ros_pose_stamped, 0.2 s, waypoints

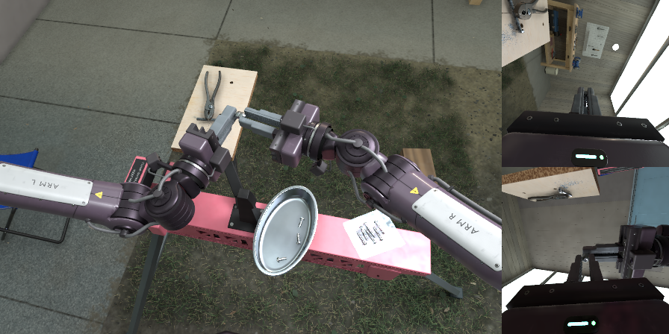R 577 -5 350, 26 96 -9, -97 25 -7, 12. L 580 32 347, 97 -25 2, 0 9 100, 6. Camera 191 -131 878, 47 16 -87, 22 -97 -6
right_pose: {position: {x: 0.5769, y: -0.0055, z: 0.3504}, orientation: {x: -0.471, y: 0.567, z: 0.392, w: 0.550}}
right_gripper: {position: 0.0125}
left_pose: {position: {x: 0.5804, y: 0.0320, z: 0.3471}, orientation: {x: 0.533, y: 0.453, z: 0.411, w: 0.585}}
left_gripper: {position: 0.0060}

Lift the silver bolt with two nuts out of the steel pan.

right_pose: {position: {x: 0.5769, y: -0.0055, z: 0.3506}, orientation: {x: -0.470, y: 0.567, z: 0.391, w: 0.552}}
right_gripper: {position: 0.0000}
left_pose: {position: {x: 0.5800, y: 0.0319, z: 0.3469}, orientation: {x: 0.533, y: 0.452, z: 0.411, w: 0.586}}
left_gripper: {position: 0.0220}
